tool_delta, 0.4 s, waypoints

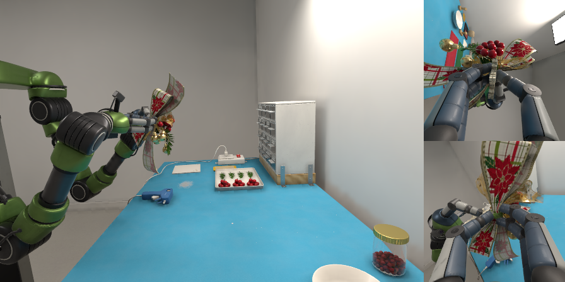R -198 47 714, 62 8 78, 73 31 -61, 4, tips 0 -9 142, 12 16 147, -12 7 144. L -208 53 762, 57 -3 -82, 2 -100 5, 0, tips 0 8 143, 12 -9 146, -12 -9 146. Camera 364, -1 17 99, 100 6 0

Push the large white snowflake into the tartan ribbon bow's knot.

R500500500500500500496t500518491i500480491m500488495 L502500500499495498501t500473483i500524488m500523488
